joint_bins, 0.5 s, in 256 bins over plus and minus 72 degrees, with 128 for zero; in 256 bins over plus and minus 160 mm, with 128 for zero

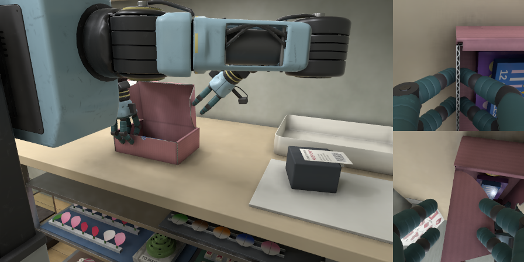R joints 89 65 -95 105 -57 50 21, 500 -148 1025, 16 70 -69, -98 1 -22, 43, tips 18 -30 131, 19 30 131, -19 29 131, -19 -30 131. L joints 87 37 -103 120 -102 72 85, 370 65 905, 3 -10 -99, 100 0 3, 0, tips 19 5 130, 19 -7 131, -19 -7 130, -19 5 130. Torso joints 725. Base. Camera -280 -494 1223, 85 40 -33, 43 -90 1

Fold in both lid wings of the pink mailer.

129 118 127 128 122 123 139 98 128 128 128 128 128 128 128 128 128 128 128 128 128 128 128 128 128 128 128 0 128 128 128 128 128 128 128 128 128 128 128 128 128 128 128 128
